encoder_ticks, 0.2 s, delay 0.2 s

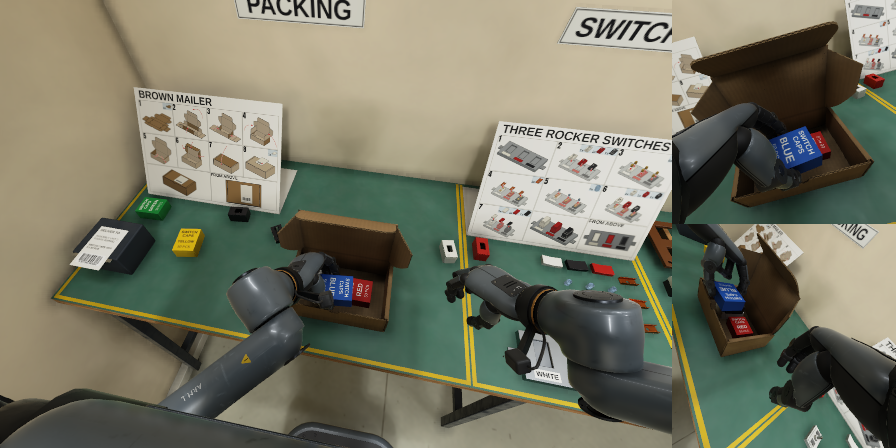R joints 40 99 -89 144 -1 -27 77, 387 -177 981, 5 6 -100, 83 55 7, 33, tips 17 22 124, 26 71 124, 6 71 125, -15 72 121. L joints -16 29 -40 132 -7 -61 62, 406 76 931, 5 -39 -92, -99 -11 0, 50, tips 17 -12 123, 26 -79 124, 6 -79 125, -13 -42 56. Torso joints 766. Base. Head 10 52. Camera 124 13 1514, 61 11 -79, 17 -98 0
2504,3169,1038,3685,2041,1741,2921,33,17,22,124,26,71,124,6,71,125,-15,72,121,1863,2378,1593,3548,1973,1355,2750,50,17,-12,123,26,-79,124,6,-79,125,-13,-42,56,766,0,0,2048,2162,2639

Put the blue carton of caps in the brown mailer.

2504,3169,1038,3685,2041,1740,2921,33,16,22,123,25,72,125,6,71,125,-15,72,121,1972,2344,1565,3413,2044,1410,2703,35,18,-23,123,26,-73,124,6,-73,124,-13,-42,56,766,0,0,2048,2162,2639
